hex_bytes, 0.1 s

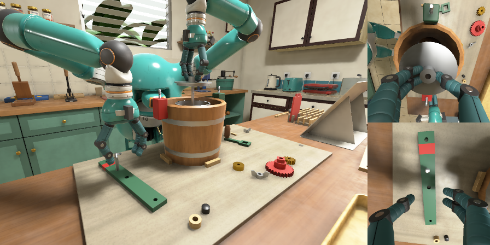R -154 202 408, -2 100 1, 68 1 73, 56, tips 0 -37 146, 12 36 147, -12 36 147. L 32 10 585, -3 100 -1, 57 1 -82, 22, tips 0 20 145, 12 -19 147, -12 -18 146. Base. Camera 296, 0 28 96, 100 0 0

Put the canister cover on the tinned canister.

8008008008008008008E18008008008008008008008008008017FE804800800800F16800800800800800800800800800800800800
